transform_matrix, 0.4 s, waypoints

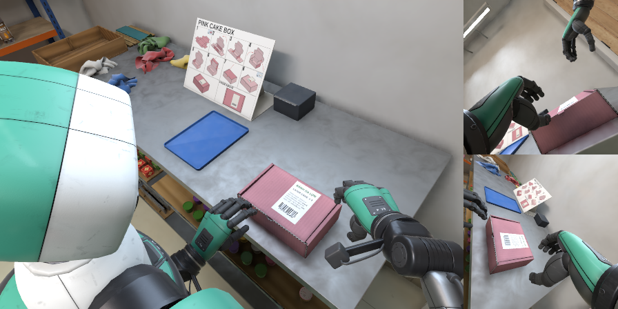R 440 -191 990, 21 23 -95, 62 72 31, 57, tips 15 11 125, 21 83 126, 4 83 126, -12 84 122, -28 86 109. L 337 -11 913, 90 -6 -42, -42 4 -91, 41, tips 15 -19 125, 21 -75 126, 4 -75 125, -12 -75 122, -27 -77 110. Base. Camera 88 -289 1510, 45 55 -71, 70 -71 -10
right matrix: -0.760 0.616 0.207 0.440 0.650 0.723 0.234 -0.191 -0.006 0.313 -0.950 0.990; gripper: 0.057; thumb: 0.015 0.011 0.125; index: 0.021 0.083 0.126; middle: 0.004 0.083 0.126; ring: -0.012 0.084 0.122; little: -0.028 0.086 0.109
left matrix: -0.072 -0.423 0.903 0.337 -0.997 0.041 -0.060 -0.011 -0.012 -0.905 -0.425 0.913; gripper: 0.041; thumb: 0.015 -0.019 0.125; index: 0.021 -0.075 0.126; middle: 0.004 -0.075 0.125; ring: -0.012 -0.075 0.122; little: -0.027 -0.077 0.110
base: 0.000 0.000 0.000

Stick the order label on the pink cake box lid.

done
